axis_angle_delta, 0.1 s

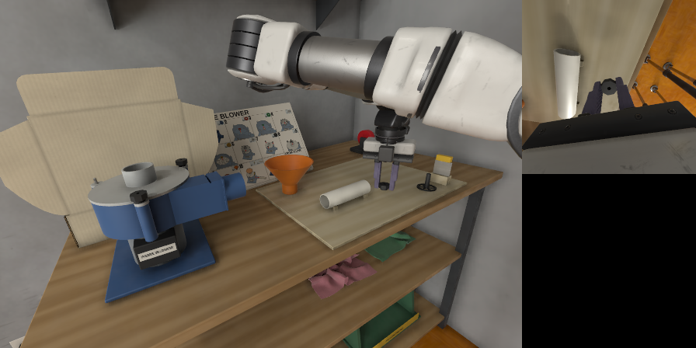R 561 -218 76, 0 0 -100, -89 -46 0, 25. Base. Camera 186 326 362, 84 -40 -36, -46 -88 -9

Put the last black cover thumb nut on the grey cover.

position: 1.2 3.7 3.4; rotation: 0.06 0.05 1.00 6.8; gripper: 0.0
base: 0.0 0.0 0.0
